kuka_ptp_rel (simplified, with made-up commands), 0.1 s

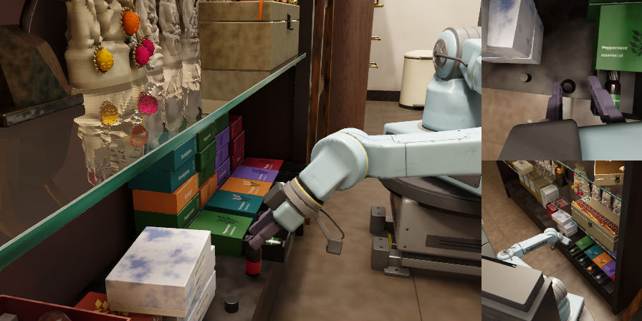R joints -72 100 -80 102 102 47 -30, 637 188 68, 65 -23 -72, -34 -94 0, 37. Torso joints 14. Base. Camera 875 783 417, -31 -90 -31, -94 33 0

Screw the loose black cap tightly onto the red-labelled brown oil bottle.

PTP_REL {A1 -1.68, A2 0.47, A3 -0.40, A4 1.43, A5 -0.23, A6 0.86, A7 0.46}
GRIP(36.2)
SET_torso({t1 1.0})
